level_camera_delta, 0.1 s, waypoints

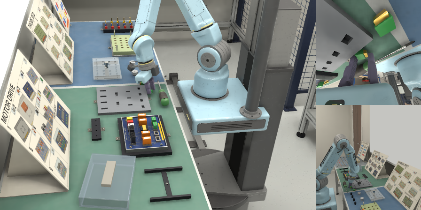R 7 832 1417, 25 96 -11, 42 0 91, 27. Base. Camera 852, 2 54 84, 100 -4 0

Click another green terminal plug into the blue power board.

R500500500500500500473 B500500500
